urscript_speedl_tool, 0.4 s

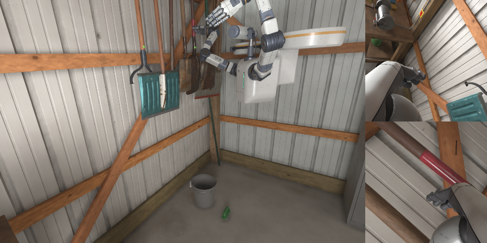R 115 -273 1801, -99 -11 12, 14 -20 97, 96, tips 15 -12 123, 21 106 124, 4 106 125, -13 107 122, -28 104 102. L 174 -202 1056, -54 43 72, 67 -30 68, 96, tips 15 12 123, 21 -106 124, 4 -106 125, -13 -107 122, -28 -104 102. Camera 1533, -2 31 95, 100 5 0

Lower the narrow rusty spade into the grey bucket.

speedl(in_tool([0.018, 0.004, 0.002, 0.00, 0.00, 0.00]), a=5) # right
rq_move(0) # right
set_thumb([0.000, 0.000, 0.000]) # right
set_index([0.000, 0.000, 0.000]) # right
set_middle([0.000, 0.000, 0.000]) # right
set_ring([0.000, 0.000, 0.000]) # right
set_little([0.000, 0.000, 0.000]) # right
speedl(in_tool([0.014, 0.004, -0.007, 0.00, 0.00, 0.00]), a=5) # left
rq_move(0) # left
set_thumb([0.000, 0.000, 0.000]) # left
set_index([0.000, 0.000, 0.000]) # left
set_middle([0.000, 0.000, 0.000]) # left
set_ring([0.000, 0.000, 0.000]) # left
set_little([0.000, 0.000, 0.000]) # left
